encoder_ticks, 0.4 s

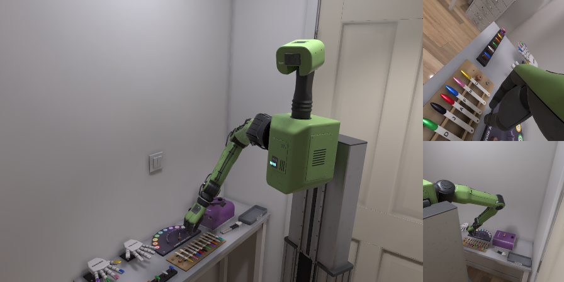R joints -55 63 105 -15 36, 231 -429 102, 2 -26 -96, 93 37 -8, 4, tips 15 33 125, 16 60 125, 6 44 74, -10 40 66. Torso joints 891. Base. Camera 802 750 902, -47 -84 -26, -88 48 3
1418,2762,3247,1883,2454,4,15,33,125,16,60,125,6,44,74,-10,40,66,891,0,0,2048

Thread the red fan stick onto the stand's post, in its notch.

1492,2619,3149,1981,2316,4,15,33,125,15,61,125,6,44,74,-10,40,65,891,0,0,2048
